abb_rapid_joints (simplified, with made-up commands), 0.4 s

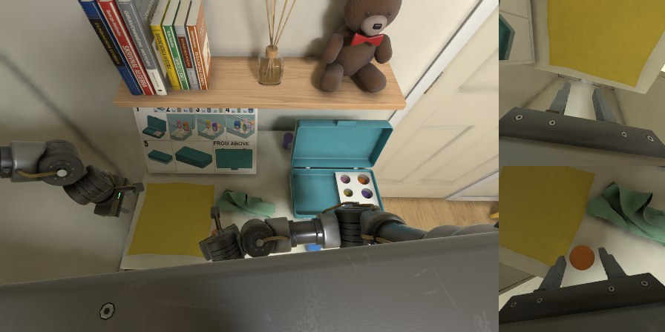R joints 26 6 -91 99 -16 -83 85, 301 72 868, 39 17 -90, 40 -92 0, 62. L joints 76 48 -124 109 -46 -31 45, 422 352 916, 17 4 -99, -97 16 -16, 42. Torso joints 940. Base. Head -6 60. Camera 117 -7 1619, 49 -5 -87, -10 -99 0
T_ROB_R: MoveAbsJ [25.7,6.2,-90.8,98.7,-15.9,-82.7,85.4], v10, fine, tool0;
T_ROB_R: g_MoveTo 61.7;
T_ROB_L: MoveAbsJ [76.5,48.0,-124.3,108.9,-45.5,-31.0,44.7], v10, fine, tool0;
T_ROB_L: g_MoveTo 41.7;
Set_torso [940.5];
Set_base [0.0,0.0,0.0];
Set_head [-5.8,60.3];

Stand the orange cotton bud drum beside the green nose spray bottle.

T_ROB_R: MoveAbsJ [26.1,5.8,-91.3,97.2,-15.5,-81.3,85.6], v20, fine, tool0;
T_ROB_R: g_MoveTo 34.7;
T_ROB_L: MoveAbsJ [76.5,48.1,-124.3,108.8,-45.5,-31.0,44.6], v10, fine, tool0;
Set_base [0.1,0.0,0.0];
